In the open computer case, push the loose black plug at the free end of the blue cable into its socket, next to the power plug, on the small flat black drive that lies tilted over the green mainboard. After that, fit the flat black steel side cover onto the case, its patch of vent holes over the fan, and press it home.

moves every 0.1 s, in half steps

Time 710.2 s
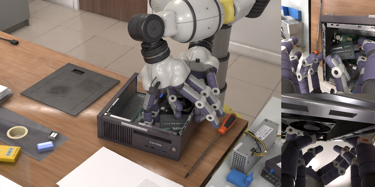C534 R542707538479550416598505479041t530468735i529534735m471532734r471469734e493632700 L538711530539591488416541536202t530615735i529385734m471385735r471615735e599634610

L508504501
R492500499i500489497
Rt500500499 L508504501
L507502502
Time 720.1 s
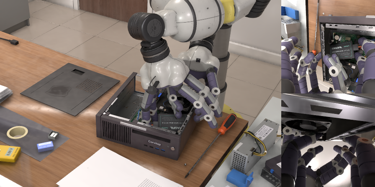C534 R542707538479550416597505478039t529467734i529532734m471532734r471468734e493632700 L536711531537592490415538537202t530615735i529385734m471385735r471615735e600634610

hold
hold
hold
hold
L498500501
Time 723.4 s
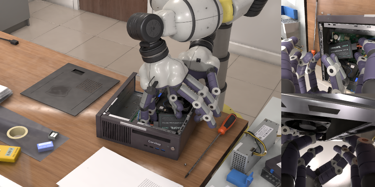C534 R542707538479550416597505478039t529467734i529532734m471532734r471468734e494633700 L535711532537592491415538538202t529616734i529385734m471385735r471615735e598633611

L500500497
L502500496
hold
L500500497498500501500t501499500
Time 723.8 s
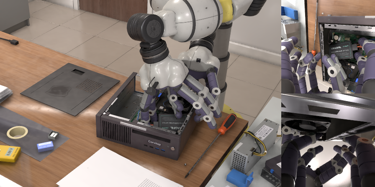C534 R542707538479550416597505478039t529467734i529532734m471532734r471468734e494633700 L535711531537592490415538538202t529616734i529385734m471385735r471615735e597633611

L500500497
hold
Lt500501500
L499500498
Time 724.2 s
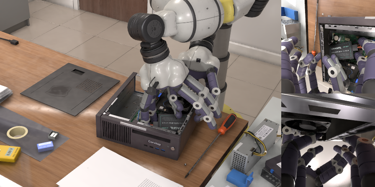C534 R542707538479550416597505478039t529467734i529532734m471532734r471468734e493633700 L535711530536593490415538537202t530615734i529385734m471385735r471615735e599633610

hold
hold
L500498500
L500494500
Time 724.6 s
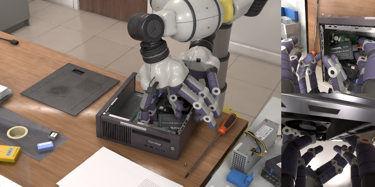C534 R542707538479550416597505478039t529467734i529532734m471532734r471468734e493633700 L535711530537593490415538537202t530616734i529385734m471385735r471615735e598633611

L499492498
L497492500
L497494500
L496496501497502500500
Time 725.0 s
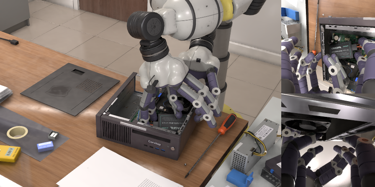C534 R542707538479550416597505478039t529467734i529532734m471532734r471468734e493633700 L535709530536593490415538537202t530616734i529385734m471385735r471615735e597632611

L496496501
L496496501496500501500
L496494501
L496496501498502501500
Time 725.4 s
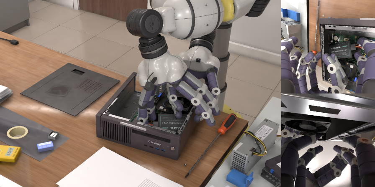C534 R542707538479550416598505478039t529467734i529532734m471532734r471468734e493633700 L534708530536592487415538537202t530616734i529385734m471385735r471615735e599633610

hold
hold
hold
L500498503
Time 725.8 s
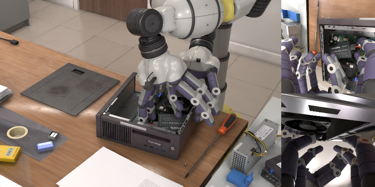C534 R542707538479550416597505478039t529467734i529532734m471532734r471468734e493633700 L533708530536592486415538538202t530616734i529385734m471385735r471615735e600633609

L501498504
L501498504502502499500
L501500504e500508503
L499500506503502500500
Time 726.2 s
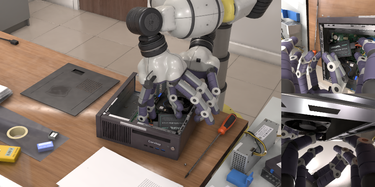C534 R542707538479550416597505478039t529467734i529532734m471532734r471468734e493633700 L533708532536593487416538539202t530616734i529385734m471385735r471615735e601634609

L501502507
L502502506502502499500
hold
L501504502
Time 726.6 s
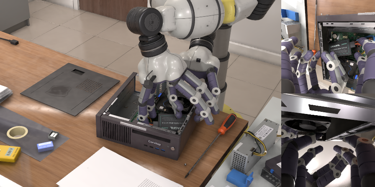C534 R542707538479550416597505478039t529467734i529532734m471532734r471468734e493633700 L533708532536593487416538540202t530616734i529385734m471385735r471615735e602635608

L501506502t499499500
L501508502
L501508502
L501506502
